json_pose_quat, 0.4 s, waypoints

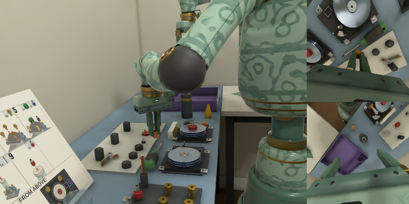R 434 -88 295, -1 3 -100, 15 99 2, 110. L 313 321 73, 1 0 -100, 43 90 1, 11. Base. Camera -216 918 380, 64 -73 -25, -76 -64 -7
{"right": {"position": [0.434, -0.088, 0.295], "rotation": [0.008, -0.074, -0.997, -0.012], "gripper": 0.110}, "left": {"position": [0.313, 0.321, 0.073], "rotation": [0.006, 0.219, 0.976, 0.002], "gripper": 0.011}, "base": [0.000, 0.000, 0.000]}

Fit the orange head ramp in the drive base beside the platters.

{"right": {"rotation": [0.007, -0.068, -0.998, -0.011]}, "left": {"position": [0.226, 0.280, 0.068], "rotation": [0.003, 0.442, 0.897, 0.002], "gripper": 0.008}}
